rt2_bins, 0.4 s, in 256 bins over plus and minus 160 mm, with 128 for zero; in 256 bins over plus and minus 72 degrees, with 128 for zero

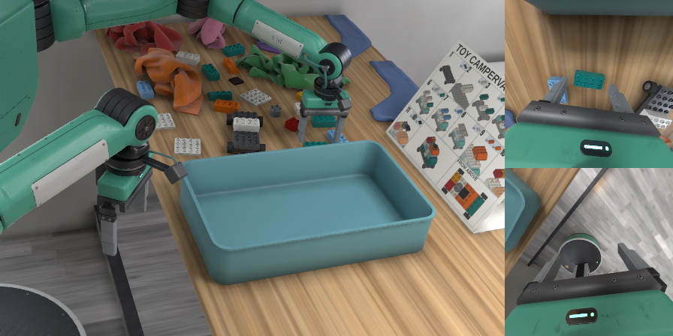R 506 -205 226, 0 0 -100, 0 -100 0, 110. L 716 488 48, 0 -1 -100, -90 -43 0, 80. Base. Camera 891 -1080 1025, -17 80 -57, 96 27 10

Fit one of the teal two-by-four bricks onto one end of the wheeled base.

0 128 128 128 128 128 128 0 127 129 112 128 128 128 69 128 128 128
